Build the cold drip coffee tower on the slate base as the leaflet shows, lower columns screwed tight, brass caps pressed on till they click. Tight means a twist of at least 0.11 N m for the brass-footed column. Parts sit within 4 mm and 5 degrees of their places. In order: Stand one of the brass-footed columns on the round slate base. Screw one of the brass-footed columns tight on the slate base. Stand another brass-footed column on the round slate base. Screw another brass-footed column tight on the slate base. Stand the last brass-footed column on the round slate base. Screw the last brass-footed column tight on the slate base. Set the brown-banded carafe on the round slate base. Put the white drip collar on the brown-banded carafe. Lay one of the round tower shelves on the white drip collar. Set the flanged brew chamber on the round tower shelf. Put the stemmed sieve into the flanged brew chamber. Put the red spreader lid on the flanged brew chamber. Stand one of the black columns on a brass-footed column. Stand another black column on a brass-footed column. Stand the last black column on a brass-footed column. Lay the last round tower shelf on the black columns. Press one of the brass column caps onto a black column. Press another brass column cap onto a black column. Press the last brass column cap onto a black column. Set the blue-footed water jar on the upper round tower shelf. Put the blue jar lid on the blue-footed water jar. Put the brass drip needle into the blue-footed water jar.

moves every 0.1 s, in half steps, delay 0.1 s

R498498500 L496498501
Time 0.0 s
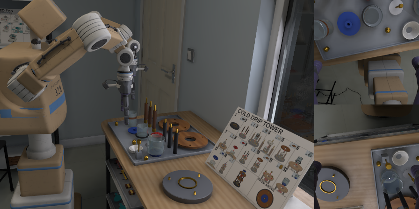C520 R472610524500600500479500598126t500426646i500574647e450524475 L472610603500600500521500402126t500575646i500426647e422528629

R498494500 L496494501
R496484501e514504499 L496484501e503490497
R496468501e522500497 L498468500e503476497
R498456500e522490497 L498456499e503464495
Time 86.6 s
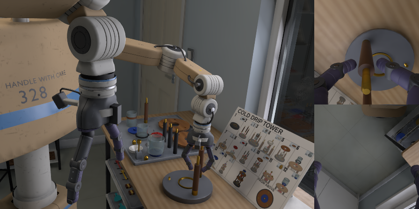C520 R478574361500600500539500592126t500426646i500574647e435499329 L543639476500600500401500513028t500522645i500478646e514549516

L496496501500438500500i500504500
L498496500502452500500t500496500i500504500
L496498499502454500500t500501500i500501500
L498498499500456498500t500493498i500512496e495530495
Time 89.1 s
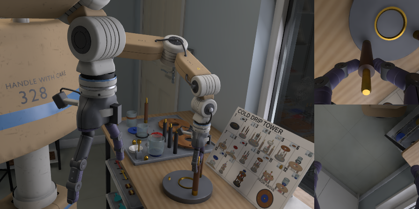C520 R478574361500600500539500592126t500426646i500574647e435499329 L543639476499600500549500587015t500516645i500484646e516541514

L497496497500620500500
L497496497500620500500
L495496497498618500500t500481492i500528486
L495496497498618500500
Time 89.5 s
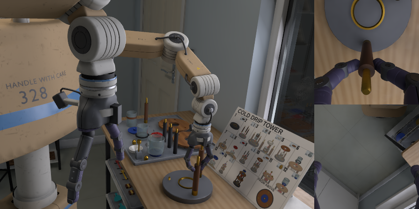C520 R478574361500600500539500592126t500426646i500574647e435499329 L543639477499600500599501513015t500516645i500484646e516537511

L495496497500620500500e502498489
L495496497500616500500t500482492i500527487
L493496497500618500500e501506496
L493496497500618500500i500526488
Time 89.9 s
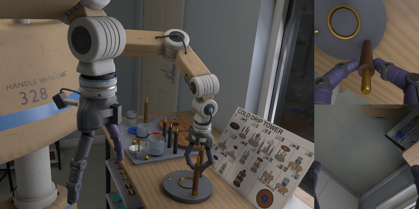C520 R478574361500600500539500592126t500426646i500574647e435499329 L543639476499600501575501434015t500516645i500484646e516536511

L493496497498616500500e499504496
L493496497498618500500t500483492i500525488e503504497
L494496499500618500500t500486494i500521491e503506495
L494496499500618500500t500495498i500508497e499504494
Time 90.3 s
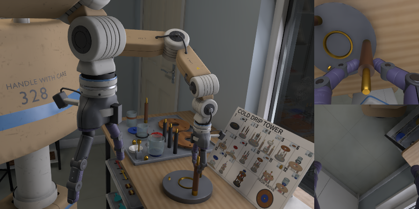C520 R478574361500600500539500592126t500426646i500574647e435499329 L543639476500600500502500400016t500516645i500484646e516536511

L494498499500608500500t500501500i500499500
L494498499500536500500t500503500i500497500
L494496501500446500500t500504500i500497500
L496498501500394500500
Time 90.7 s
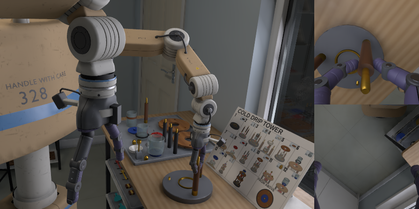C520 R478574361500600500539500592126t500426646i500574647e435499329 L543639476500600500452500412020t500518645i500481647e516535511

L498498500500382500500
L498498500500382500500t500502500i500498500
L496496501500382500500t500502501
L496496501502380500500
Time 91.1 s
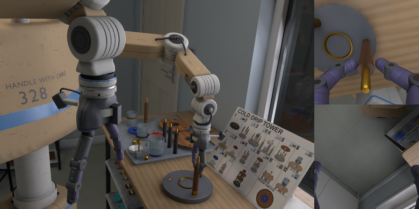C520 R478574361500600500539500592126t500426646i500574647e435499329 L543639476500600500527500404025t500521645i500479646e516540513

L496496499502382500500
L496498499500384500500t500501500
L498498500500382500500
L498498500500384500500
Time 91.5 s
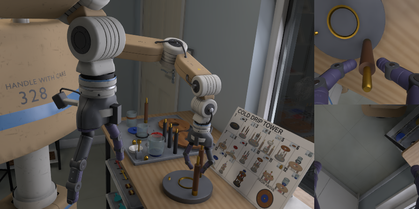C520 R478574361500600500539500592126t500426646i500574647e435499329 L543639476500600500590500457028t500523646i500478646e515544515

L498496499500382500500e501512494
L496496499500382500500
L496496499502384500500
L496498501502384500500e499512494
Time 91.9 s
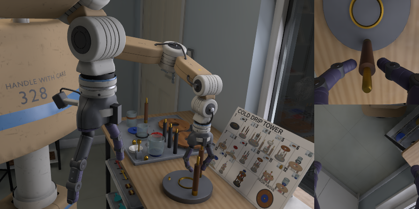C520 R478574361500600500539500592126t500426646i500574647e435499329 L543639476500600500593501538029t500523646i500478646e515547516

L498498499500382500500e501500494
L496496501500384500500
L496496501500384500500e503496493
L496496501500384500500
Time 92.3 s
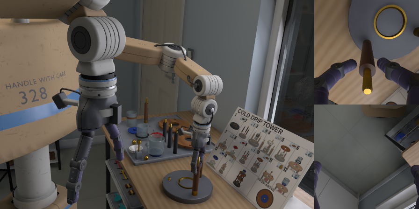C520 R478574361500600500539500592126t500426646i500574647e435499329 L543639476500600500535500594029t500523646i500478646e514548516

L498496499500382500500e501500494
L496498499500380500500
L498496499500382500500e503496493
L496496501500382500500
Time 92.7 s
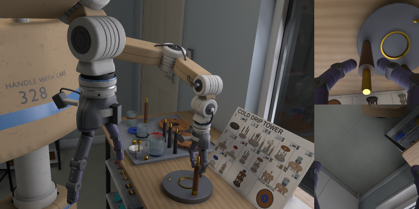C520 R478574361500600500539500592126t500426646i500574647e435499329 L543639476500600500444500583029t500523646i500478646e514548516

L498496499502384500500e500500492
L496498501502382500500e500502492
L498496499500386500500t500495500i500504500
L496496501500410500500i500505500
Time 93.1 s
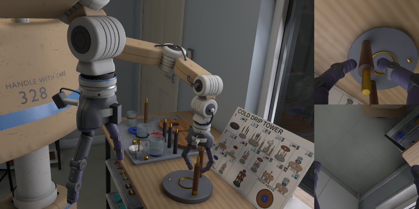C520 R478574361500600500539500592126t500426646i500574647e435499329 L543639476500600500401500516029t500523646i500478646e514549516

L496496501500438500500t500495500
L496498501500458498500t500498500i500502500
L496498499500464498500t500495498i500509497
L496496499500464500500t500487494i500520491
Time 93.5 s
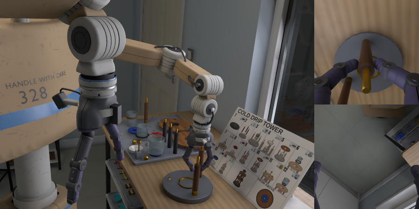C520 R478574361500600500539500592126t500426646i500574647e435499329 L543639476500600500403500476020t500518646i500482647e514550516

L497496497500464500500t500480490i500531484e496526491
L497496497500472500500t500481491e492538492
L496496499t500480491i500531484
hold
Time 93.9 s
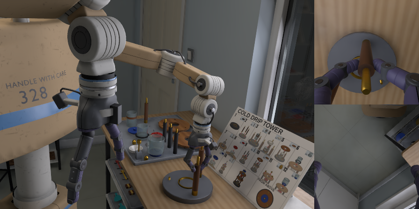C520 R478574361500600500539500592126t500426646i500574647e435499329 L543640476500600500412500452015t500516645i500484646e512556516

hold
L496494499500546500500e508478492
L496494499500594500500e513452493
L496496499500618500500
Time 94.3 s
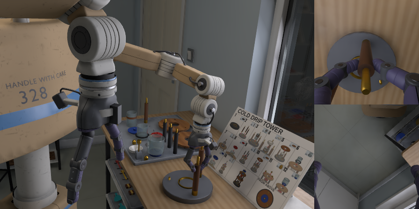C520 R478574361500600500539500592126t500426646i500574647e435499329 L543640476500600500408500461015t500515645i500484646e513554516

L496496499500618500500
L496494499500616500500t500481491i500530485
L496494499500616500500e506480490
L498496499500618500500
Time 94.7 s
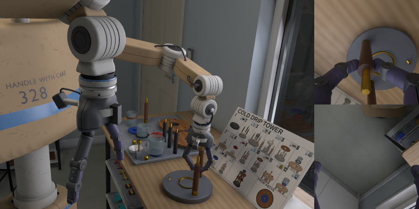C520 R478574361500600500539500592126t500426646i500574647e435499329 L543640476500600500409500542015t500515645i500484646e514548516

L496494499500620500500
L496494499498616500500
L496496499498620500500e507482486
L495496497500618500500
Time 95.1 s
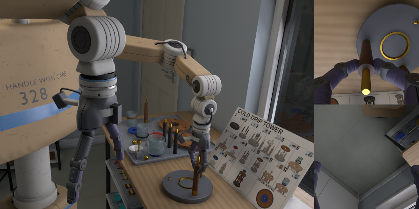C520 R478574361500600500539500592126t500426646i500574647e435499329 L543640476500600500470500595015t500515645i500484646e515545515

L495496497500618500500t500482492i500528486
L495496497500618500500
L495496497500620500500
L496496499500618500500
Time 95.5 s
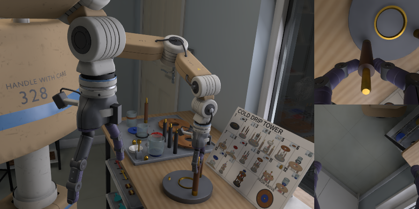C520 R478574361500600500539500592126t500426646i500574647e435499329 L543640476499600500560500580015t500516645i500484646e516540513

L496496499500616500500
L496496499500616500500
L496496499500616500500t500482492i500526487
L496496499500618500500
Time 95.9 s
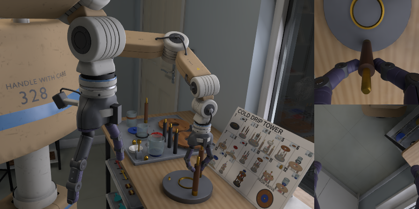C520 R478574361500600500539500592126t500426646i500574647e435499329 L543640476499600500600501510015t500516645i500484646e516537511

L496496499500616500500e502500491
L496496499500620500500
L496496499498618500500e501506498
L496496499500618500500
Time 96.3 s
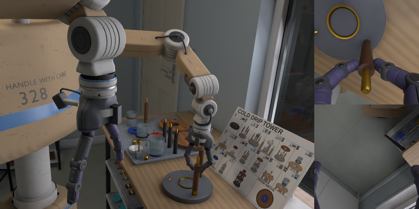C520 R478575361500600500539500592126t500426646i500574647e435499329 L543640476500600500581501441015t500516645i500484646e516536511

L496496499500616500500e501508496
L496496499500616500500
L496496499500618500500t500487494i500520491e501506496
L496496499500618500500t500495499i500507498e503504493
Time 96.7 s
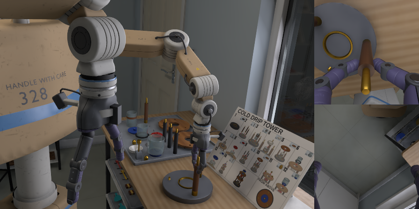C520 R478575361500600500539500592126t500426646i500574647e435499329 L543640476500600500511500401015t500516645i500484646e516536511

L496496499500600500500t500501500i500499500
L496496501500526500500t500503500i500497500
L496496499500442500500t500504500i500497500
L498496500500392500500
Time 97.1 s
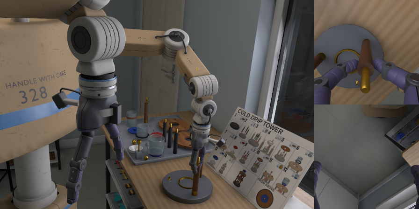C520 R478574361500600500539500592126t500426646i500574647e435499329 L543640476500600501453500412020t500518645i500481646e516536511

L498496500500382500500
L498498500500382500500t500501500
L496498501500380500500t500502500i500499500
L496498501502380500500i500498500
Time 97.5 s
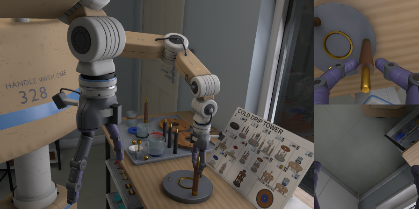C520 R478574361500600500539500592126t500426646i500574647e435499329 L543640476499600500529500404024t500520645i500480646e516540513

L496496499502382500500
L496496499502384500500
L498498500500384500500
L498498500500384500500t500501500e498512499
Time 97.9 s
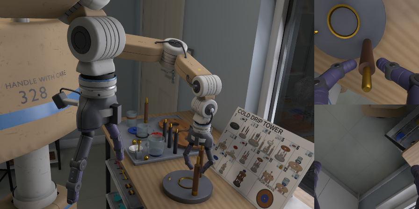C520 R478574361500600500539500592126t500426646i500574647e435499329 L543640476499600500591501459028t500522645i500478646e515544514

L496498501500380500500
L496496499502384500500
L496496499502382500500
L498496499500382500500e499510496
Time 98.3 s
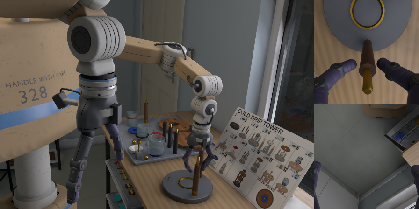C520 R478574361500600500539500592126t500426646i500574647e435499329 L543640476499600500592501539029t500523645i500478646e514547515

L498498500500380500500e501498496
L496496501500382500500
L496496499502384500500e502496491
L496496499500384500500
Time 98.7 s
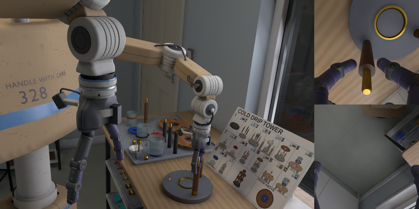C520 R478574361500600500539500592126t500426646i500574647e435499329 L543640476500600500532500595029t500523645i500478646e514548516

L498496499500382500500e503496493
L496498501500384500500
L498496499502382500500e500502492
L496496501500384500500
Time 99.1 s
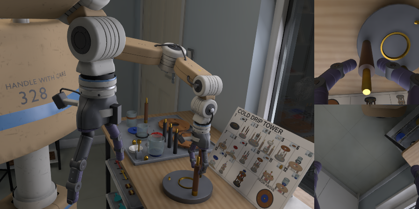C520 R478575361500600500539500592126t500426646i500574647e435499329 L543640476500600500452500588029t500523645i500478646e514548516

L498496499500384500500e501498494
L496498501500384500500
L498496499502386500500t500496500i500505500e500502492
L496496501502412500500
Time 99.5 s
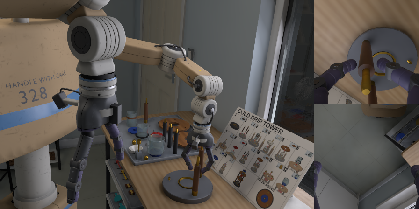C520 R478574361500600500539500592126t500426646i500574647e435499329 L543640476500600500403500524029t500523645i500478646e514549516

L498496499500442500500
L496498501500458498500t500496500i500504500
L496498501500462498500t500496501i500499500
L496496499500462500500t500497499i500508497
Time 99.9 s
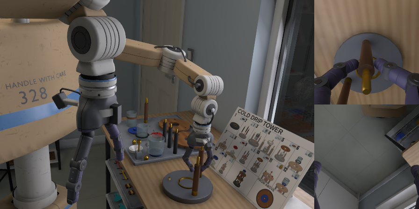C520 R478574361500600500539500592126t500426646i500574647e435499329 L543640476500600500403500475021t500519645i500482647e514550516

L498496499500464500500t500488494i500523490e494534491
L496498499500476500500t500480489i500534482
Lt500481491i500531484e496522493
Lt500481491i500531484
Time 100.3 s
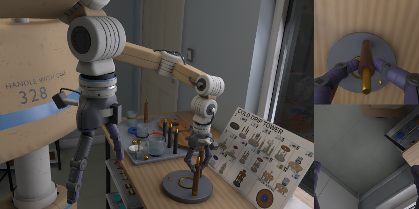C520 R478574361500600500539500592126t500426646i500574647e435499329 L543640476500600500412500453015t500516645i500484646e513555516

Lt500480491i500532484
L496496499500506500500t500481491i500531484
L496496499500542500500t500482492i500530485e507478494
L496496499500584500500e511462493
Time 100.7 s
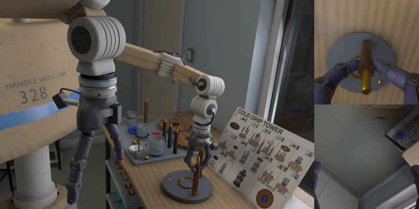C520 R478574361500600500539500592126t500426646i500574647e435499329 L543640476500600500412500453015t500516645i500484646e513556516

L496496499500608500500t500483492i500528486e510460491
L496496501500614500500t500483493
L496496501500612500500i500528487
L496496501500612500500t500484493e506482490
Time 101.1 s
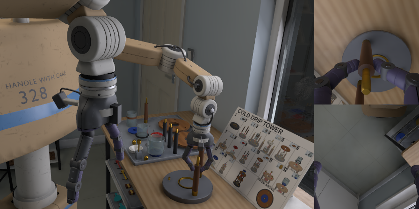C520 R478574361500600500539500592126t500426646i500574647e435499329 L543640476500600500402500519015t500516645i500484646e514549516

L496496499500614500500
L496496499500612500500
L496496499500614500500
L496496499500616500500
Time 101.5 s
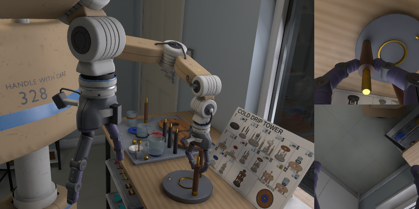C520 R478574361500600500539500592126t500426646i500574647e435499329 L543640476500600500445500583015t500516645i500484646e515545515

L498496499500614500500e505480485
L498496499500612500500i500526487
L498496499500616500500
L496498499500616500500
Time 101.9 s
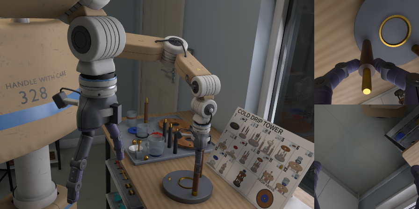C520 R478574361500600500539500592126t500426646i500574647e435499329 L543640476500600500522500598015t500516645i500485646e515542514

L496496499500614500500
L496496499500610500500
L498496499500588500500
L496496499500560500500
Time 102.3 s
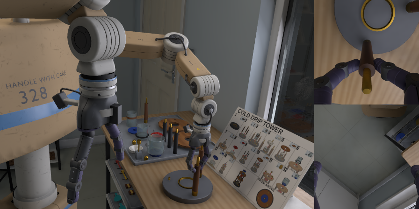C520 R478574361500600500539500592126t500426646i500574647e435499329 L543640476499600500586501551015t500516645i500485646e516539512

L496496499500544500500
L496496499500538500500
L495496497500538500500
L495496497500538500500
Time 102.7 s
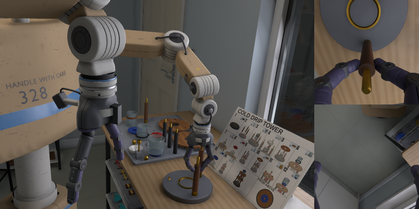C520 R478574361500600500539500592126t500426646i500574647e435499329 L543640476499600500599501516015t500516645i500485646e516537512

L495496497500538500500
L496496499500538500500e499506496
L496496499500538500500
L496496499500538500500
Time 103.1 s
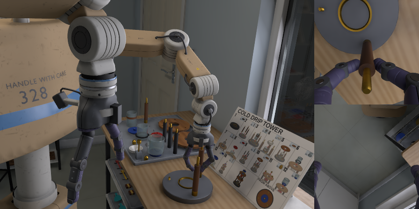C520 R478574361500600500539500592126t500426646i500574647e435499329 L543640476499600500599501489015t500516645i500485646e516537511

L495496497500538500500
L495496497500538500500e501506494
L495496497500538500500
L496496499500540500500
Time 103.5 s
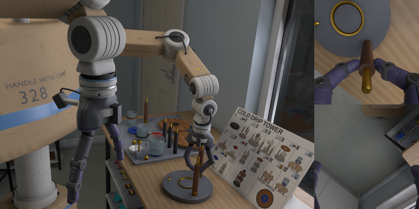C520 R478574361500600500539500592126t500426646i500574647e435499329 L543640476499600501593501462015t500516645i500485646e516537511

L495496497500540500500
L495496497498540500500
L495496497498540500500
L495496497500538500500e501508496
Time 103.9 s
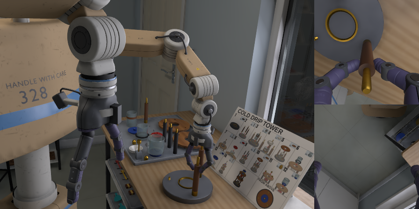C520 R478574361500600500539500592126t500426646i500574647e435499329 L543640476499600500578501438015t500516645i500485646e516536511

L495496497500530500500
L496496499500520500500
L496496499500514500500
L496496499500496500500
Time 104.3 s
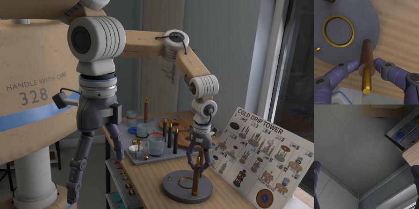C520 R478574361500600500539500592126t500426646i500574647e435499329 L543640476499600500564501423015t500516645i500485646e516536511

L496496499500490500500
hold
hold
hold
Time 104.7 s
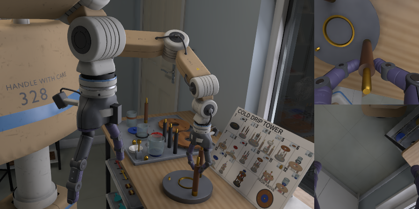C520 R478574361500600500539500592126t500426646i500574647e435499329 L543640476499600500565501424016t500517645i500484646e516537511

Lt500490496i500515494
L496494499t500499500i500502500
Lt500502500i500498500
Lt500504500i500497500
Li500497499
L498496500
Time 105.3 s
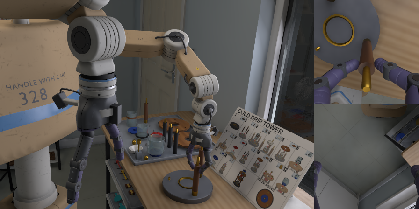C520 R478574361500600500539500592126t500426646i500574647e435499329 L543640476499600500565501424022t500520645i500482646e516536511

L498492500t500504500i500494500
L498470500
L498446500t500504501
L497424503
